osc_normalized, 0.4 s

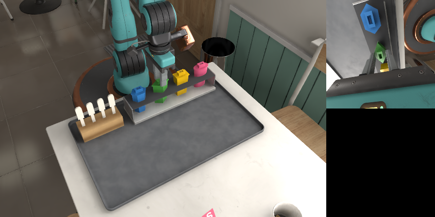R 466 -93 118, 0 0 -100, -100 9 0, 30. Camera 1082 -497 770, -56 38 -73, 57 82 -2

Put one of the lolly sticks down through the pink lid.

[-0.016, -0.175, 0.104, 0.000, 0.000, 0.000, 0.46]
